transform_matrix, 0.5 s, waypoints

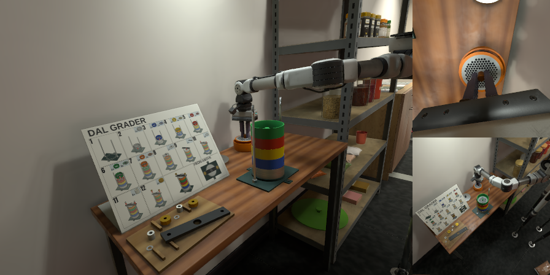R 795 234 71, 0 1 -100, 99 12 0, 15. Base. Camera 245 1148 407, 63 -72 -30, -77 -63 -9
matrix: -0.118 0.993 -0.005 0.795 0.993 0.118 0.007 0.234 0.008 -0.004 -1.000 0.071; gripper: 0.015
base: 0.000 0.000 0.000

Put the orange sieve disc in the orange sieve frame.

matrix: -0.118 0.993 -0.004 0.797 0.993 0.118 0.009 0.233 0.009 -0.003 -1.000 0.066; gripper: 0.000
